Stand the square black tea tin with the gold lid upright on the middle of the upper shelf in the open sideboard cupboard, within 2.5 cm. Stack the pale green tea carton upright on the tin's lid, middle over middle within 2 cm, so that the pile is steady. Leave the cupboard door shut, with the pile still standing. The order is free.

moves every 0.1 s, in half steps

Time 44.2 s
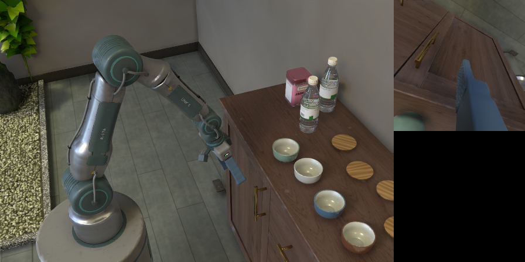C539 R509780530524596514452500588090e440644492

hold
hold
hold
hold
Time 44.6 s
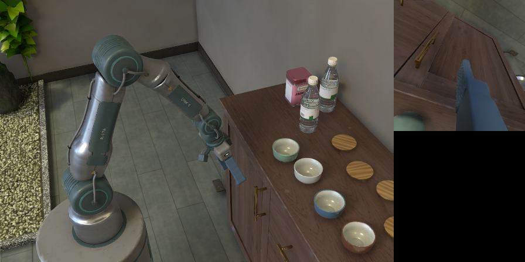C539 R509780529524596514452500588090e440644492

done
